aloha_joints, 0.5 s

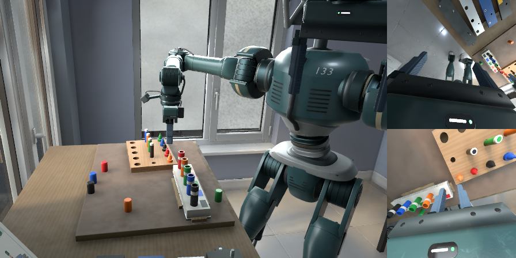R joints 106 84 -108 130 -91 86 -93, 327 -332 138, 1 0 -100, -66 -75 -1, 29. L joints 138 27 -124 65 -49 101 -150, 508 225 424, 0 0 -100, 0 -100 0, 110. Torso joints 380. Base. Camera 950 371 509, -68 -65 -34, -70 71 4
[2.413, 0.476, -2.158, 1.143, -0.861, 1.770, -2.625, 1.00, 1.845, 1.459, -1.891, 2.269, -1.583, 1.507, -1.618, 0.26, 0.380, 0.000, 0.000, 0.000]

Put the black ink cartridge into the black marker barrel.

[2.413, 0.476, -2.158, 1.143, -0.862, 1.770, -2.625, 1.00, 1.798, 1.621, -1.869, 2.103, -1.626, 1.511, -1.938, 0.26, 0.380, 0.000, 0.000, 0.000]
